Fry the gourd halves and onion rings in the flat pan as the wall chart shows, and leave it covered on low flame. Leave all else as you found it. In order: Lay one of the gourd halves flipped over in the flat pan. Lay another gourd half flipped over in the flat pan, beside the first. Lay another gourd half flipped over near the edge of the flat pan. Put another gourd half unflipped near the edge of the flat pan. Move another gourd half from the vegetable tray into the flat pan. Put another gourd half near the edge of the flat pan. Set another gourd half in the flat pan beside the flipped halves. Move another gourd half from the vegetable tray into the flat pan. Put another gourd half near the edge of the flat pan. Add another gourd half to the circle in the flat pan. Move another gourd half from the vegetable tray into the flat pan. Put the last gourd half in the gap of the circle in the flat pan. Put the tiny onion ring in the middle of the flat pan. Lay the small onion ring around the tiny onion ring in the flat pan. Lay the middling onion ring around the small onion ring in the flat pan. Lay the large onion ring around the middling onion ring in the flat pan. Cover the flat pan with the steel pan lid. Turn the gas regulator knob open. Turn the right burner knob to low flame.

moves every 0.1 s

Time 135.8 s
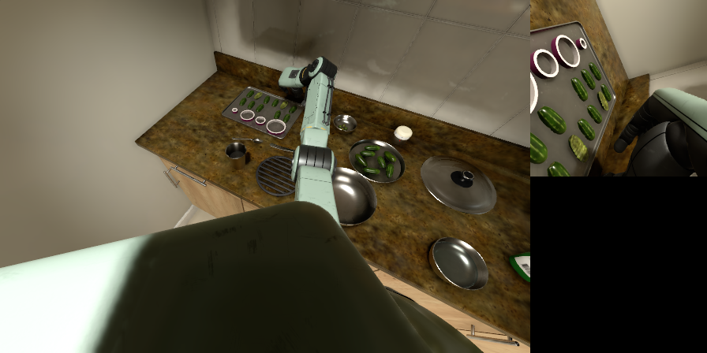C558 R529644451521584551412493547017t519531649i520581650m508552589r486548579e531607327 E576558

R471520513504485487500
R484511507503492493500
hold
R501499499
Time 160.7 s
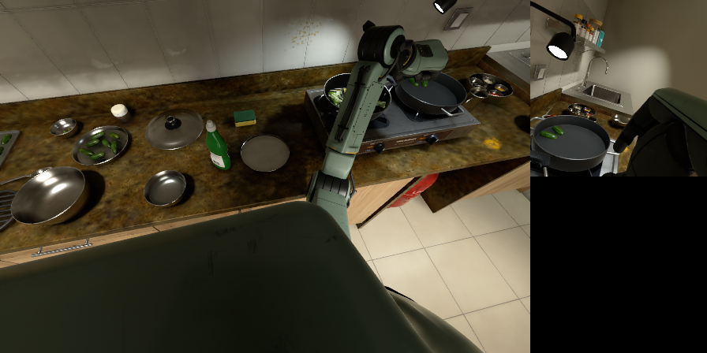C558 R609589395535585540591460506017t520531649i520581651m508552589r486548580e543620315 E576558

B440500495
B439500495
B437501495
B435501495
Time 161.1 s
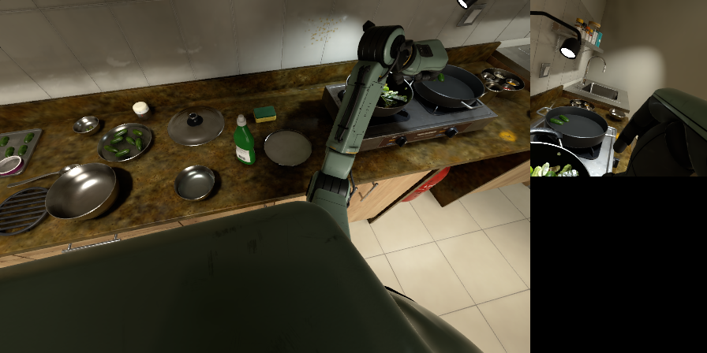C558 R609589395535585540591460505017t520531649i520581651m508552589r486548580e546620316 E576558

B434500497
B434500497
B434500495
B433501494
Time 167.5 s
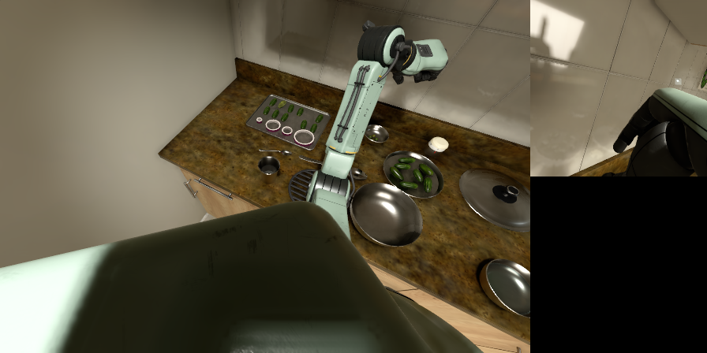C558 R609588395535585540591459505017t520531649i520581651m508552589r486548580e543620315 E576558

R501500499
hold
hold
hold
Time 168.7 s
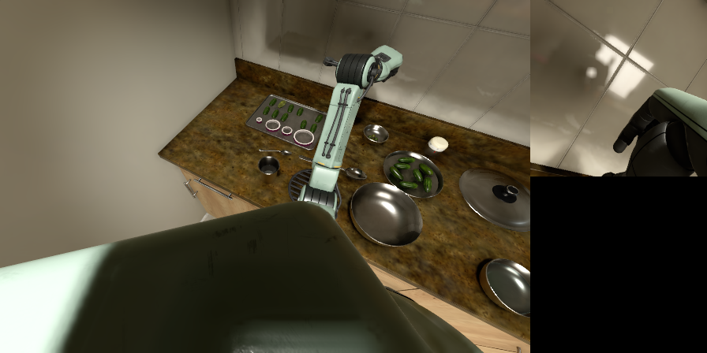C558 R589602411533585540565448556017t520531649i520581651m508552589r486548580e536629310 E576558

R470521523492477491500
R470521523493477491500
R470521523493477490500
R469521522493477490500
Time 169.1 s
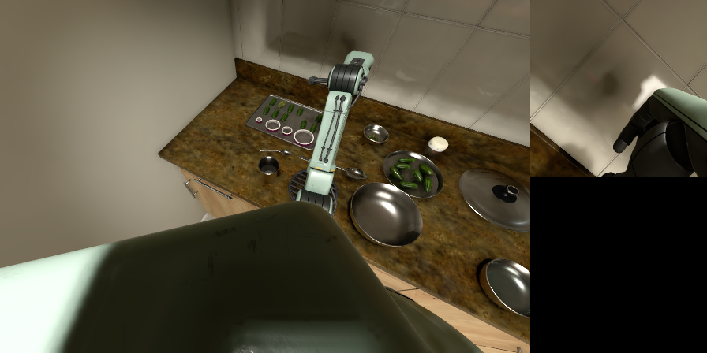C558 R578610420532585541537449577017t520531649i520581651m508552589r486548580e534632308 E576558

R469521522493477490500
R469521523493477490500
R469521523494477490500
R469522522494477489500
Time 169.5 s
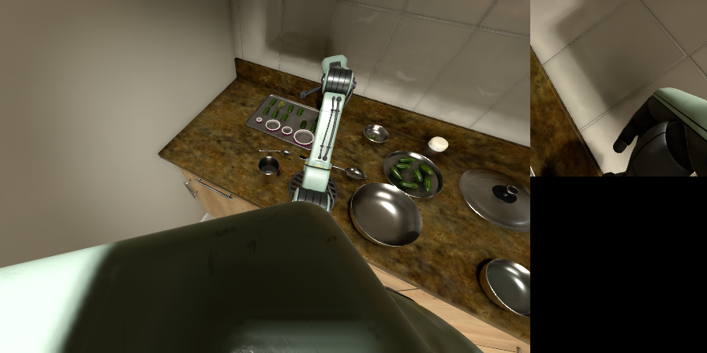C558 R562620431532584543496456590017t520531649i520581651m508552589r486548580e532631309 E576558

R469522521494477489500
R468521521494477489500
R468521521495477489500
R468522520495477489500
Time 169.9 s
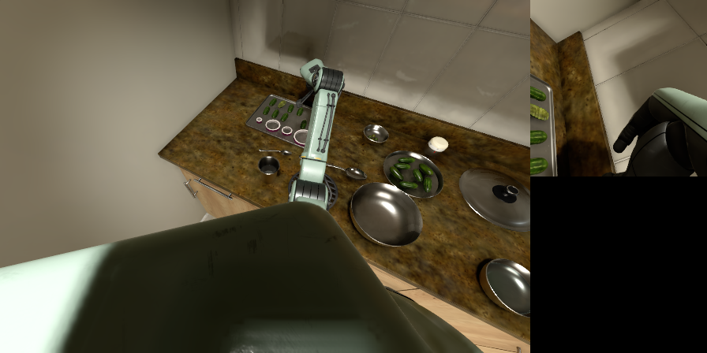C558 R548630441532583546459468585017t520531649i520581651m508552589r486548580e531627313 E576558

R468521519495477489500
R468521518495477489500
R468521518495478489500
R468521517496478490500
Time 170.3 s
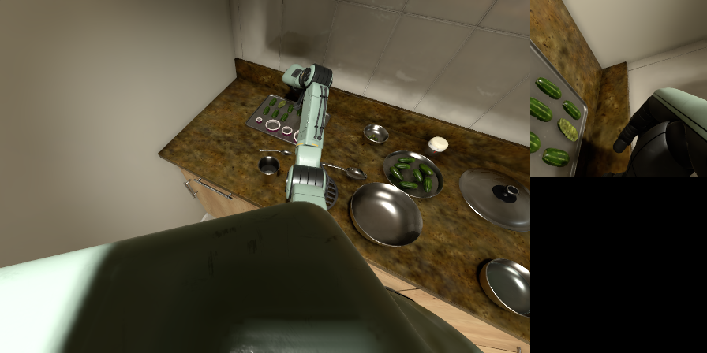C558 R534639449530581550428484568017t520531649i520581651m508552589r486548580e529619320 E576558

R469520516496479490500
R473518514497481491500
R477515511497483492500
R481512508498486494500
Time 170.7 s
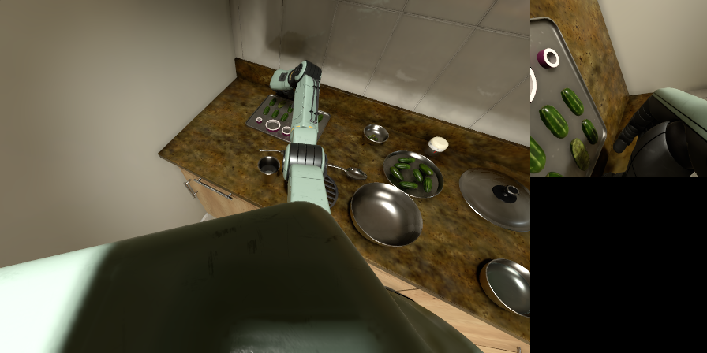C558 R522647455527580554411498546017t520531649i520581651m508552589r486548580e526606328 E576558

R490505504499493497500
R498501500
hold
hold
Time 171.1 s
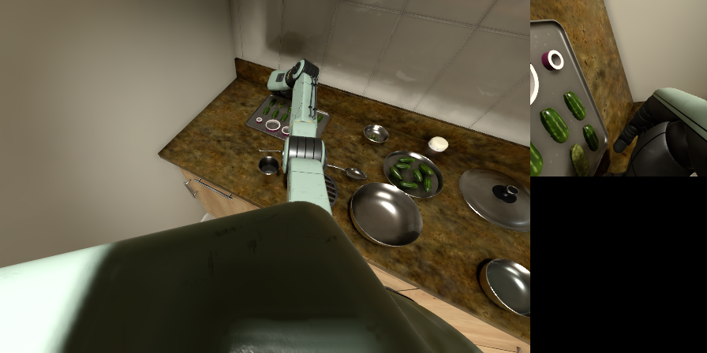C558 R521648456526580554410500543017t520531649i520581651m508552589r486548580e525602330 E576558

R499509500506504497500
R498518500511508495500
R496522498513509494500
R497519499514509494500
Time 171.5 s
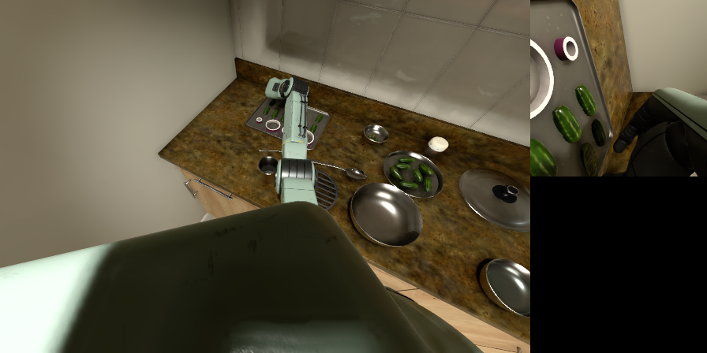C558 R521654456537569562415499552017t520531649i520581651m508552589r486548580e521615323 E576558

R498521498511507495500
R498519499507504497500
R499516500
R500512500
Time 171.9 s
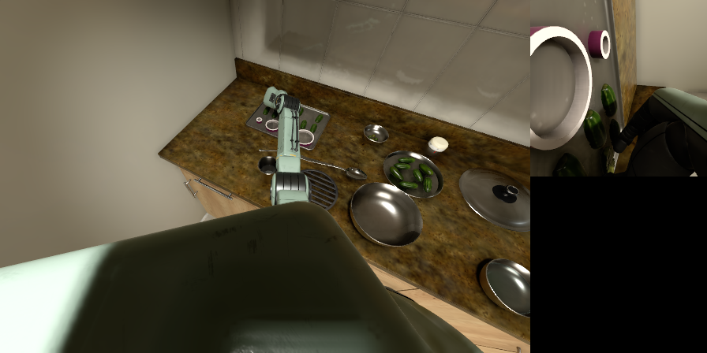C558 R520661456543562566418497557017t520531649i520581651m508552589r486548580e518623318 E576558

R500507500
hold
hold
hold
Rt501503500i500496500
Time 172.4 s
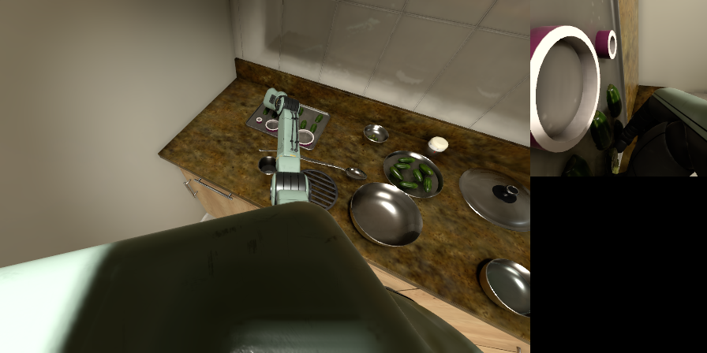C558 R520663456543562566418497557017t519531649i520581651m508552589r486548580e518623318 E576558

Rt501506500i501493500
Ri501492500
Rt501506500i501492500
Rt501502499i501495498
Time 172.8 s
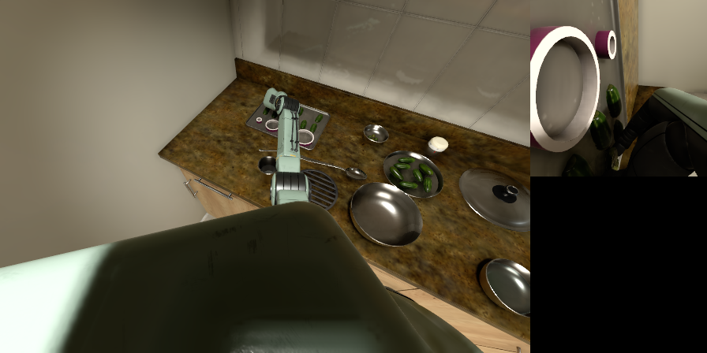C557 R520663456543562566418497557010t519535649i521576651m508552589r486548580e518623318 E576558

Rt501505498i501493497m500500497r500500497
R501500500i501494498m500500496r500500496
R500495499t501505499i500496499
R500489500m500500496r500500497
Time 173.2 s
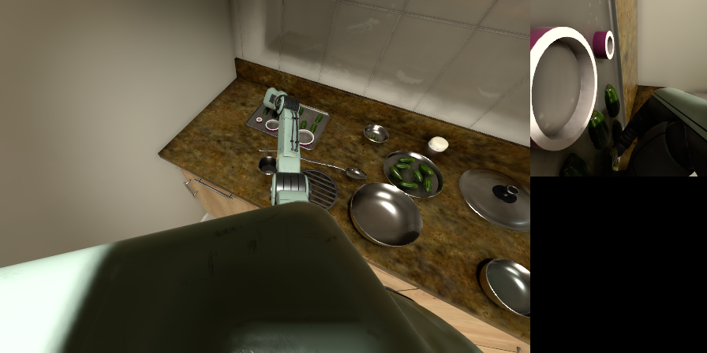C558 R520661456543562566418497557010t519535649i521574650m508553586r486548576e518623318 E576558

R500482500r500501497
R501476499500501500500m500500497
R504471496501503502500
R507469493502506505500
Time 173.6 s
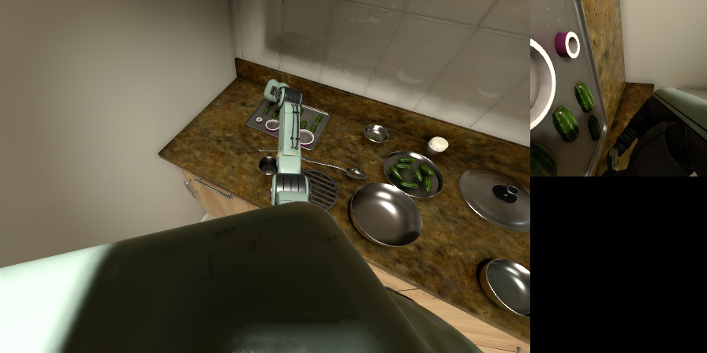C558 R521650455544562565420495559010t519535649i521574650m508553582r486549573e518624317 E576558

R511474488504510508500
R515480485505513510500
R516484484505514510500
R516483484505514510500
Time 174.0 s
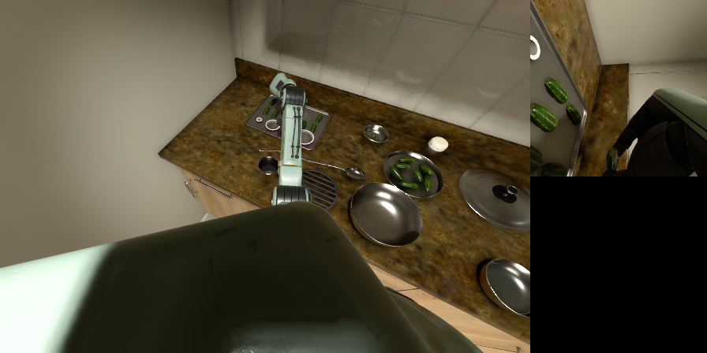C558 R528642448546564561434479572010t519535649i521574650m508553582r486549573e519631311 E576558

R515484483506514511500
R515485483506514511500t500505499r500500499
R515486483505514510500m500500499
R515485483505514510500
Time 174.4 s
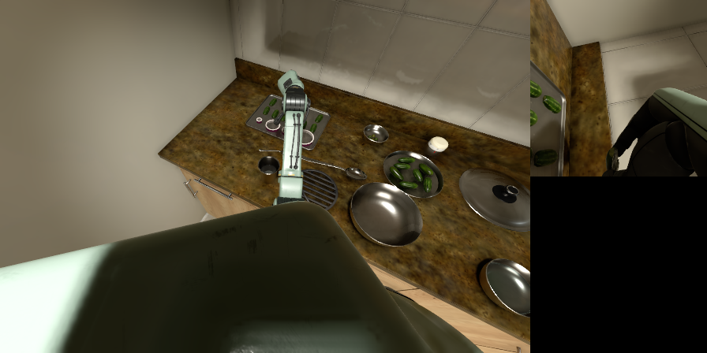C558 R535635440547567557455463582010t519535649i521574650m508553582r486549573e519637305 E576558

R515485483506514510500i501495499
R515486482506514510500
R514486482506514510500
R514486483506514510500
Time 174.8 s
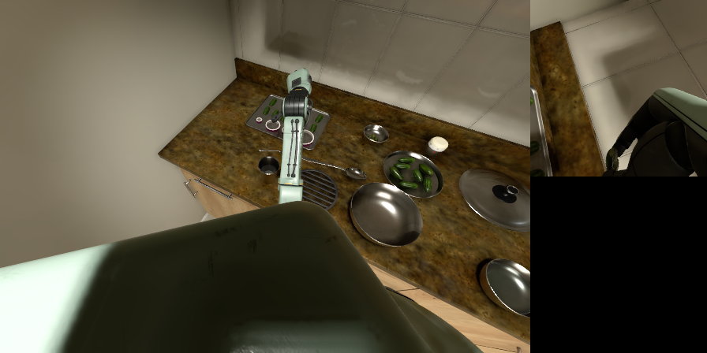C558 R541629432548570553480450584010t519535649i521574650m508553582r486549572e519641300 E576558

R514487483506514510500
R514487482506514510500
R514488482506514510500
R514487483506514509500
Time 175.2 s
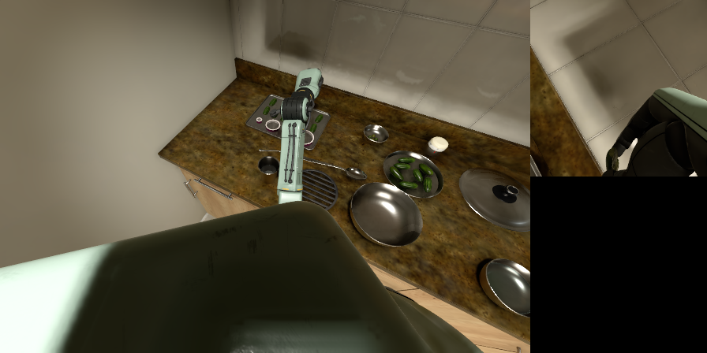C558 R548623424547573550506440580010t519535649i521574650m508553582r486549572e518643297 E576558

R514488483506514509500
R514488482506514510500
R514488482506514510500
R514488482506514509500
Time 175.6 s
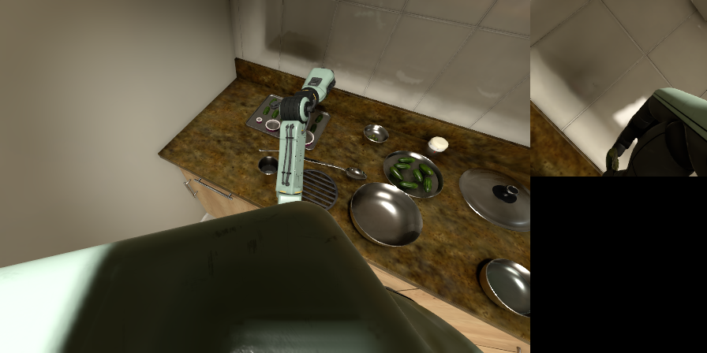C558 R554618416546575548532436570010t519535649i521574650m508553582r486549572e518644296 E576558

R513489483506514509500
R513489483507514509500
R514488482507515510500
R514489482506515510500
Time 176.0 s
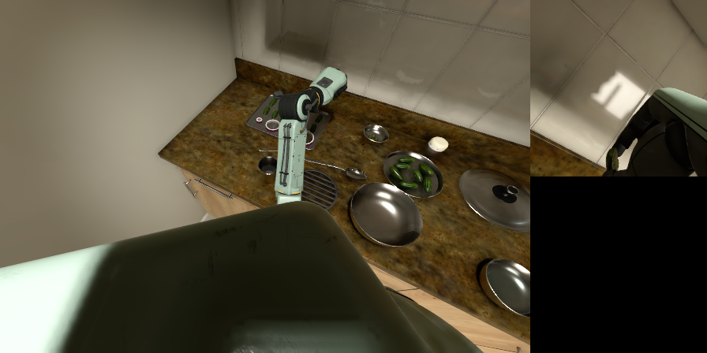C558 R560613408544576547555435553010t519535649i521574650m508553582r486549572e517644296 E576558

R514489482506514509500
R513489482507514509500
R513489482507514509500
R513489482507514509500
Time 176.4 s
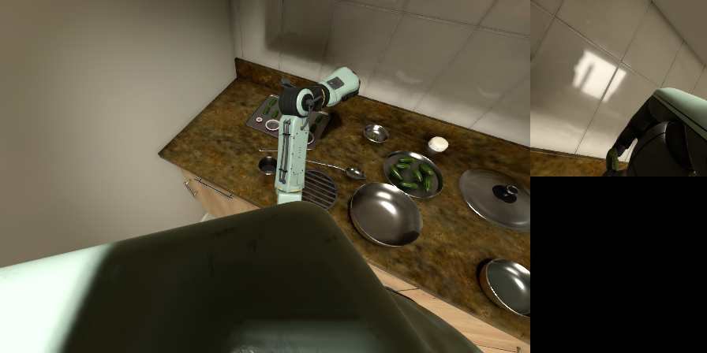C558 R566608400543577547573440532010t519535649i521574650m508553582r486549572e518643298 E576558

R513489482506514509500
R514489482507514509500
R514489482507514509500
R513489481507514509500
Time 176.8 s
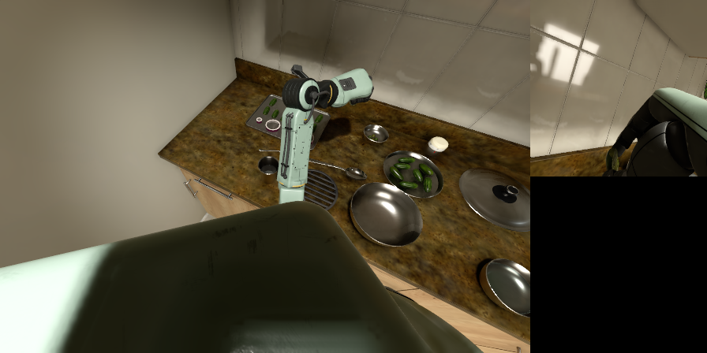C558 R572603392542578547585449509010t519535649i521574650m508553582r486549572e519641301 E576558

R513488481507514509500
R513489481507514509500
R514489481507514509500
R514489481507514509500
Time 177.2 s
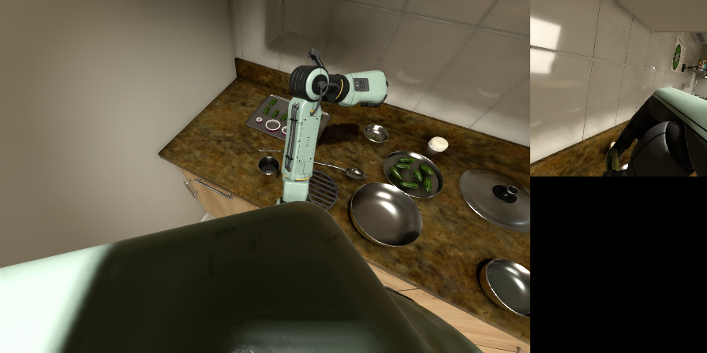C558 R578598383541578548591462485010t519535649i521574650m508553582r486549572e521637305 E576558

R514489481507514509500
R512489482507513508500
R508493489504508505500
R503498496501503502500t501505499i500496499
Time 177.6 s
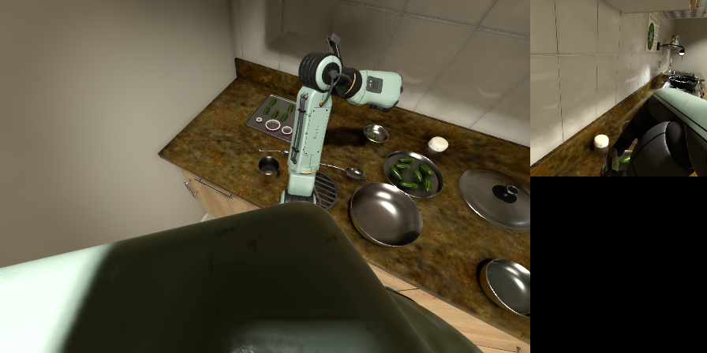C557 R582595377540578548591473468010t519535649i521574650m508553582r486549572e524633309 E576558

hold
hold
hold
B499500496
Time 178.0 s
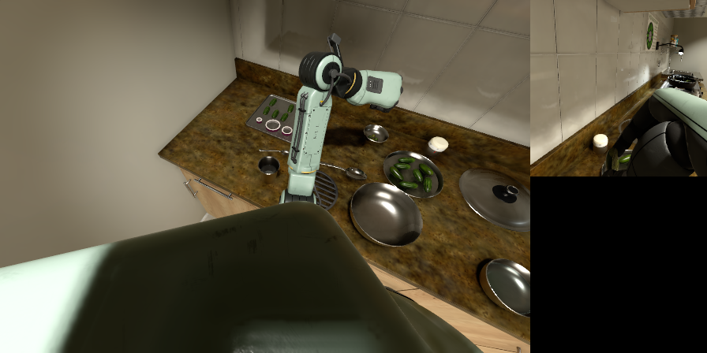C558 R582595377540578548591473468010t519535649i521574650m508553582r486549572e524633309 E576558

B498500488
B496500479
B494500472
B492500464
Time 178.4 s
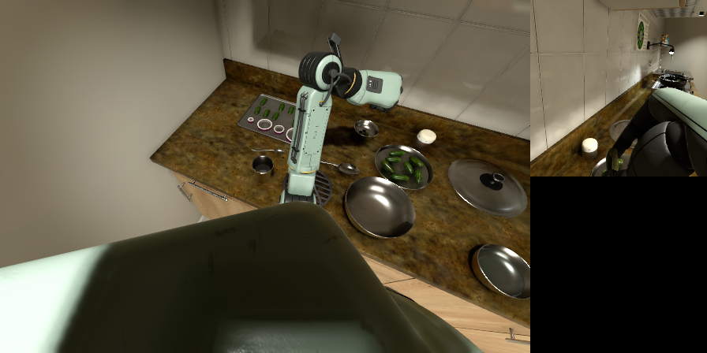C558 R582595377540578548591473468010t519535649i521574650m508553582r486549572e523633310 E576558

B491500457
R501500499 B490500451
B488501446
B487501441
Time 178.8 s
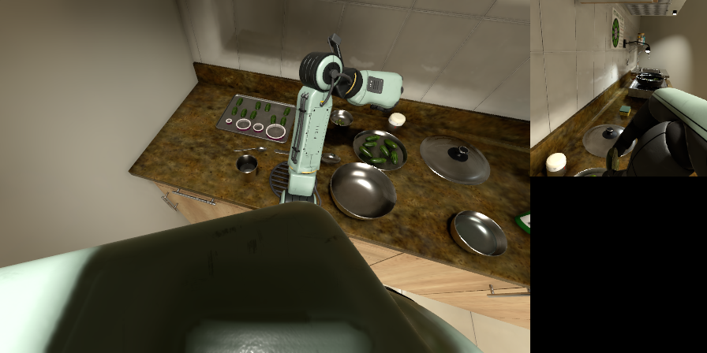C558 R582595377540578548591473468010t519535649i521574650m508553582r486549572e524633309 E576558

B487501439
B487501437
B486501435
B486501433
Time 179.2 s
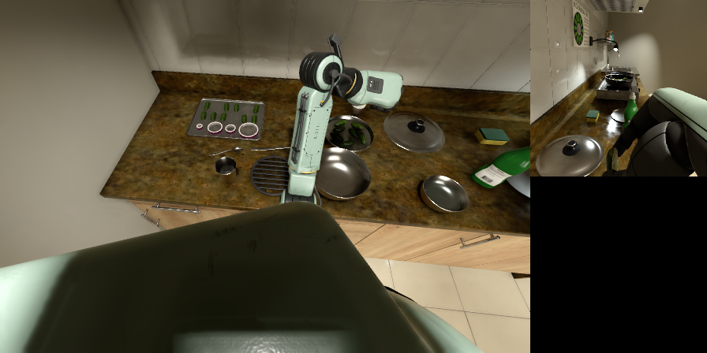C558 R582595377540578548591473468010t519535649i521574650m508553582r486549572e523633310 E576558

R500499499 B486501435
B486501437
B487501440
B488501443
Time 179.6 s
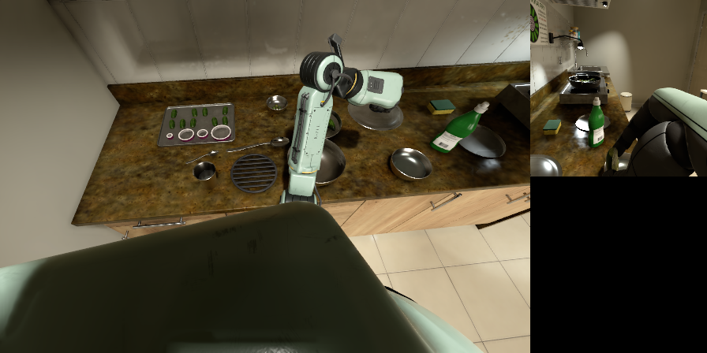C558 R582595377540578548591473468010t519535649i521574650m508553582r486549572e523633310 E576558

B489501448
B490501454
R499500501 B492501460
B493501467
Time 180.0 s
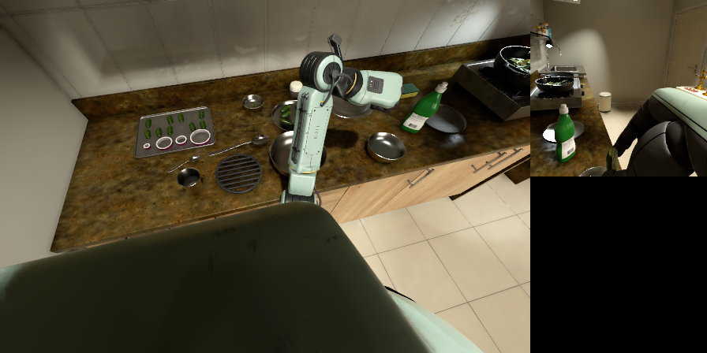C557 R582595377540578548591473468010t519535649i521574650m508553582r486549572e524633310 E576558

B495500475
B497500483
R499500500 B498500491
hold
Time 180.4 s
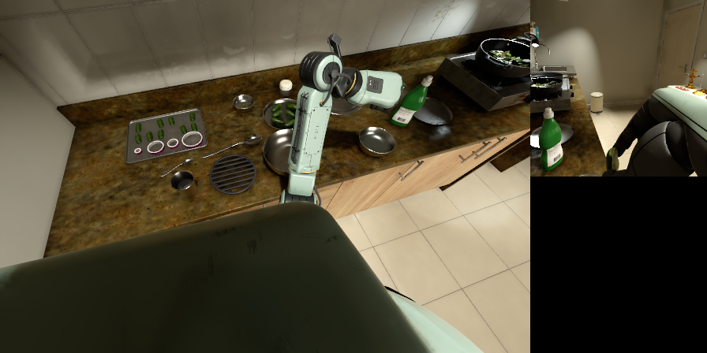C558 R582595377540578548591473468010t519535649i521574650m508553582r486549572e524633309 E576558

hold
hold
R500500500
hold
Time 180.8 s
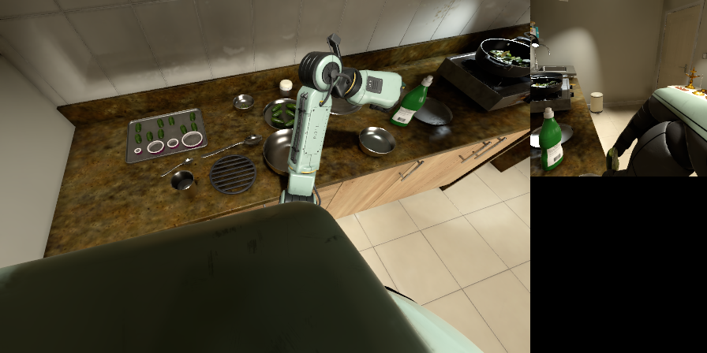C558 R582595377540578548591473468010t519535649i521574650m508553582r486549572e524633309 E576558

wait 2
B502500500
B506500500
B509500500
B511500500
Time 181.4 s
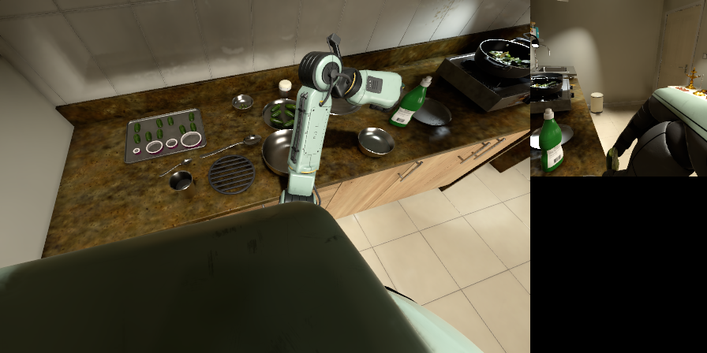C558 R582595377540578548591473468010t519535649i521574650m508553582r486549572e524633309 E576558

B514500501
B517500501
B520500501
B522500501
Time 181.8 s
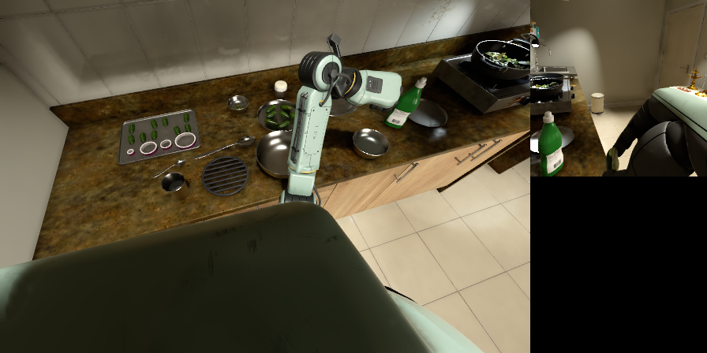C557 R582595377540578548591473468010t519535649i521574650m508553582r486549572e525633309 E576558

B525500501
B528500501
B530500501
B533500501
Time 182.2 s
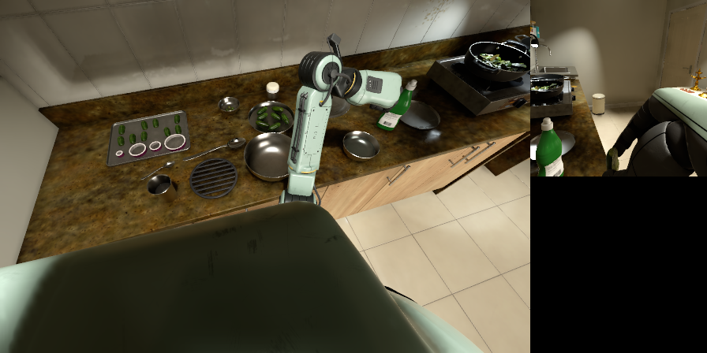C558 R582595377540578548591473468010t519535649i521574650m508553582r486549572e524633309 E576558

B536500502
B538500502
B540500503
B542500503
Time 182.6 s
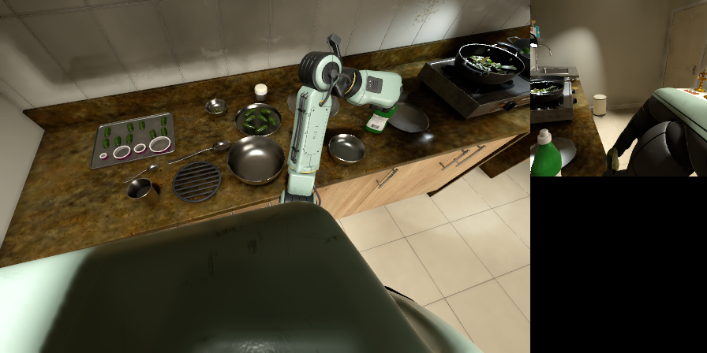C558 R582595377540578548591473468010t519535649i521574650m508553582r486549572e524633309 E576558

B544500503
B547500503
B549500503
B551500503
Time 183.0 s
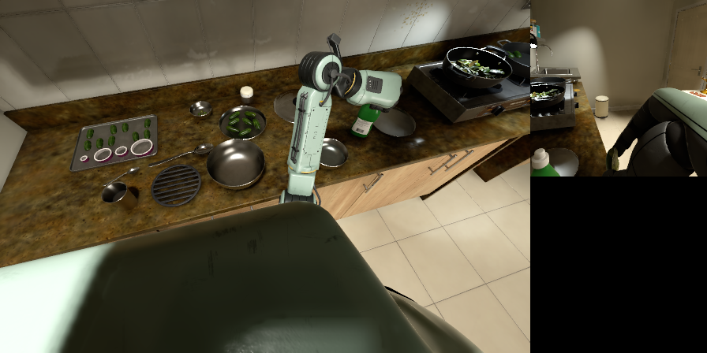C558 R582595377540578548591473468010t519535649i521574650m508553582r486549572e524633309 E576558

Rt500505499m500500501r500500501 B552500504
B554500504
B556500504
B558500504
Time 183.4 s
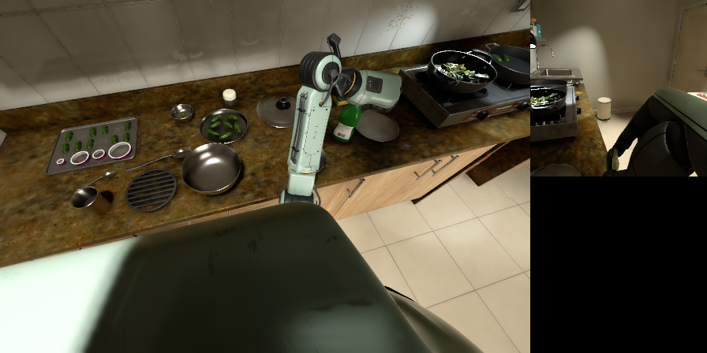C557 R582595377540578548591473468010t519535649i521574650m508553582r486549573e524633309 E576558

B559500504
B561500504
B562500504
B563500504
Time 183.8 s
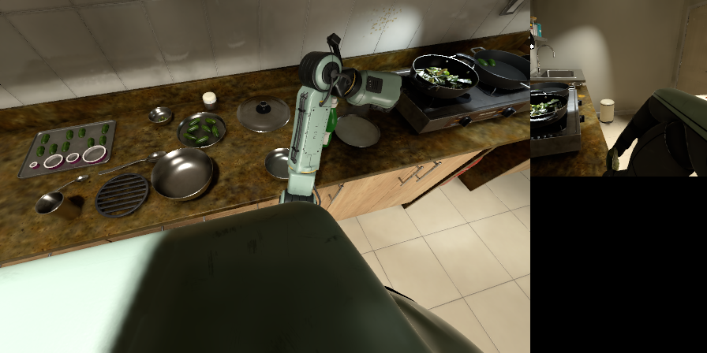C558 R582595377540578548591473468010t519535649i521574650m508553582r486549573e524633309 E576558

B564500504
B565500504
B566500504
B567501505
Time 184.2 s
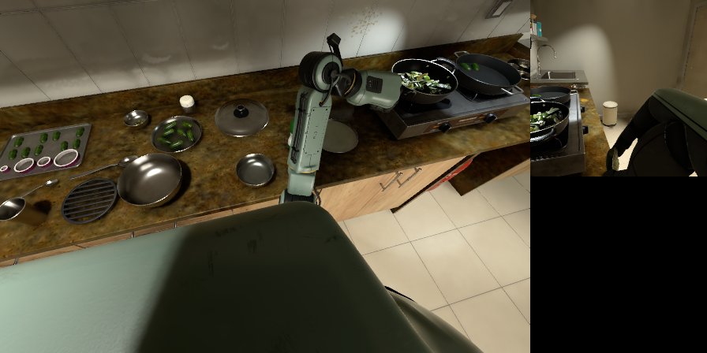C558 R582595377540578548591473468010t519535649i521574650m508553582r486549573e524633309 E576558

B567501505
B567500503
B568500502
B569500504
